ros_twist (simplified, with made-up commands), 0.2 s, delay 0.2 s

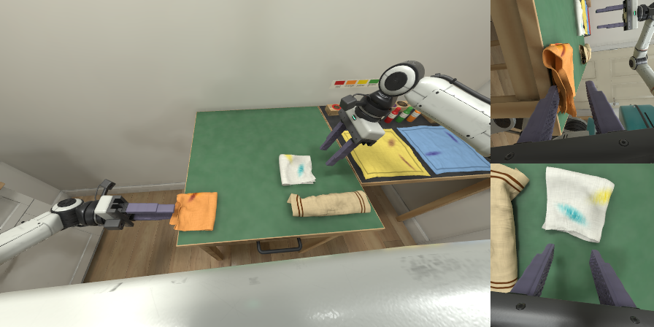R 459 -317 892, 2 19 -98, 100 -7 0, 56. L 331 197 836, -3 -98 -18, 0 -18 98, 43. Base. Head -6 54. Camera 142 -7 1321, 58 -6 -81, -10 -100 0

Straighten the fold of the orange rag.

right_twist: {linear: {x: 0.000, y: 0.000, z: 0.000}, angular: {x: 0.00, y: 0.00, z: 0.00}}
right_gripper: {position: 0.056}
left_twist: {linear: {x: 0.000, y: -0.029, z: 0.005}, angular: {x: 0.00, y: 0.00, z: 0.00}}
left_gripper: {position: 0.043}
cmd_vel: {linear: {x: 0.000, y: 0.000}, angular: {z: 0.00}}
head: {pan: 0.00, tilt: 0.00}
